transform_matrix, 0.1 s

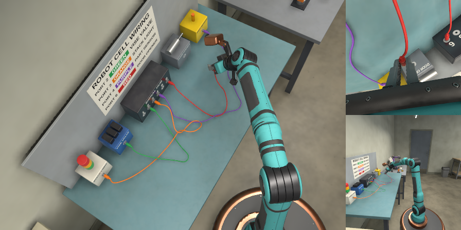R 600 -545 922, 64 1 -77, 38 86 33, 12. Camera 236 185 2381, 26 -28 -92, -87 -48 -10
matrix: -0.663 0.384 0.643 0.600 0.505 0.863 0.005 -0.545 -0.553 0.328 -0.766 0.922; gripper: 0.012

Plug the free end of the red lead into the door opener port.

matrix: -0.719 0.246 0.650 0.646 0.310 0.951 -0.018 -0.552 -0.622 0.189 -0.760 0.902; gripper: 0.000
